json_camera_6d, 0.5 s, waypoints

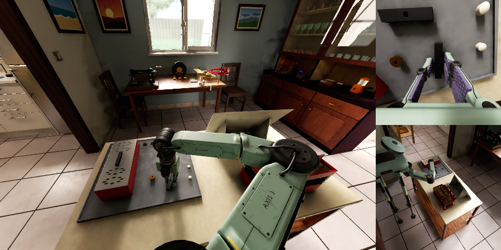R -80 255 580, 0 82 58, 98 11 -15, 26. Base. Camera 571, 0 -82 -58
{"arm": {"position": [-0.080, 0.255, 0.580], "rotation": [0.182, -0.566, 0.804, 0.983, 0.108, -0.147], "gripper": 0.026}, "base": [0.000, 0.000, 0.000]}

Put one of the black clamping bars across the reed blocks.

{"arm": {"position": [-0.080, 0.255, 0.580], "rotation": [0.183, -0.567, 0.803, 0.983, 0.108, -0.147], "gripper": 0.008}, "base": [0.000, 0.000, 0.000]}
